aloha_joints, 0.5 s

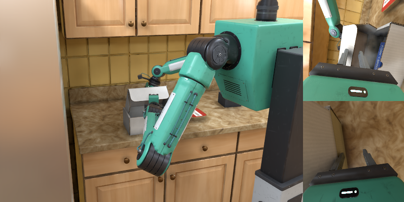R joints 75 -4 -104 41 103 -52 -37, 725 121 88, 9 37 -93, 98 -21 1, 60. L joints -6 34 -23 116 13 -6 -73, 551 172 179, 86 -52 -3, -4 0 -100, 34. Torso joints 861. Base. Camera -718 946 710, 81 -48 -34, -51 -86 1
[-0.107, 0.599, -0.402, 2.023, 0.224, -0.104, -1.281, 0.31, 1.310, -0.075, -1.808, 0.720, 1.794, -0.904, -0.645, 0.55, 0.861, 0.000, 0.000, 0.000]

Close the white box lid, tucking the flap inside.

[-0.083, 0.474, -0.353, 2.167, 0.156, -0.702, -1.231, 0.31, 1.308, -0.077, -1.810, 0.717, 1.790, -0.898, -0.644, 0.55, 0.861, 0.000, 0.000, 0.000]
